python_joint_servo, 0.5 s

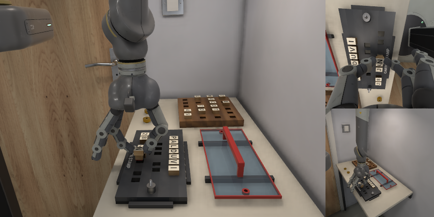R joints 6 45 -7 140 -48 -7 -129, 360 -75 63, 0 0 -100, -98 20 0, 18, tips 0 -21 175, 30 95 177, 0 20 177, -30 99 175. Torso joints 950. Camera 347 -590 354, 13 92 -36, 99 -16 -4
arm.servo_j([0.113, 0.779, -0.123, 2.440, -0.831, -0.128, -2.248])
arm.gripper.move(0.018)
arm.move_thumb(0.000, -0.021, 0.175)
arm.move_index(0.030, 0.095, 0.177)
arm.move_middle(0.000, 0.020, 0.177)
arm.move_ring(-0.030, 0.099, 0.175)
torso.move(0.950)

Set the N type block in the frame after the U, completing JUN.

arm.servo_j([0.088, 0.813, -0.145, 2.426, -0.810, -0.157, -2.242])
arm.gripper.move(0.003)
arm.move_thumb(0.000, -0.008, 0.170)
arm.move_index(0.030, 0.094, 0.177)
arm.move_middle(0.000, -0.001, 0.168)
